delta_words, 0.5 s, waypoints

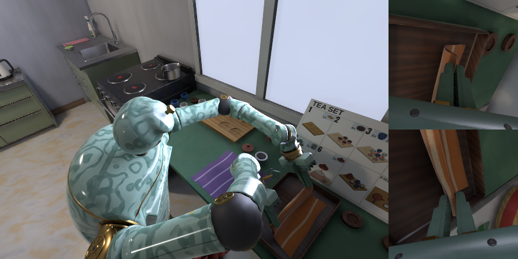R 183 667 298, 39 79 -48, 49 -62 -61, 10. L 347 667 431, 39 78 -49, 50 -63 -60, 3. Base. Camera 1519, -8 64 77, 99 12 0

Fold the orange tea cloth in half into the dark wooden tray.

R left 16 down 24 away 22 tipaway 0 close 4 L left 18 down 24 away 22 tipaway 0 close 3 B500500500
